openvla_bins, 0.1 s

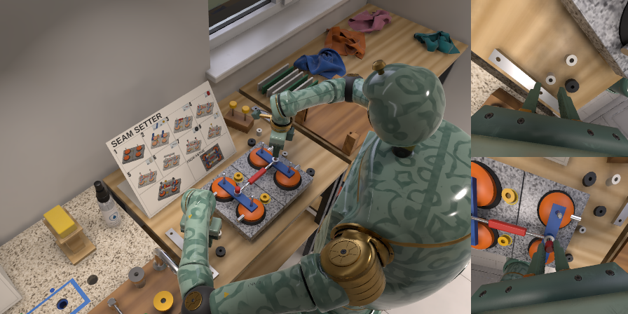R 139 -20 1292, -2 64 76, 24 -74 63, 17. L -99 258 1165, -1 65 76, 97 18 -14, 34. Base. Camera 1123, 2 -64 -77

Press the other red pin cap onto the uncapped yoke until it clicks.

128 128 128 128 128 128 20 128 128 128 128 128 128 78 128 128 128
